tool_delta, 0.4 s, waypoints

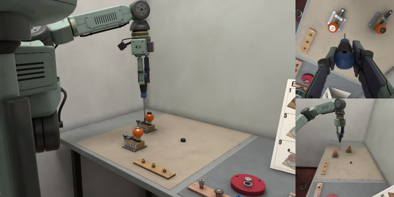R -19 148 968, 6 100 -1, 19 0 98, 29. Camera 409, 0 22 97, 100 0 0

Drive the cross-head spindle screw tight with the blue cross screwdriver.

R505454498499506474491
